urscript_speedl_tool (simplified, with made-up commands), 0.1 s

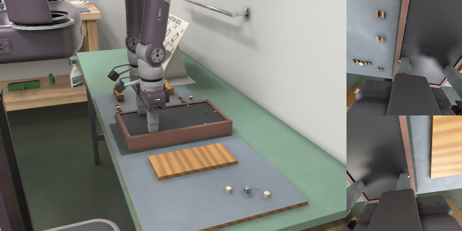R -58 460 869, 0 100 1, 33 0 -94, 0. L -100 460 991, 1 100 0, 34 -1 -94, 0. Base. Camera 524, 0 44 90, 100 0 0

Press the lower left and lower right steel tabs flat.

right: speedl(in_tool([0.000, 0.001, -0.072, 0.00, 0.00, 0.00]), a=5)
right: rq_move(255)
left: speedl(in_tool([0.004, 0.002, -0.068, 0.00, 0.00, 0.00]), a=5)
left: rq_move(255)
set_base([0.000, 0.000, 0.00])
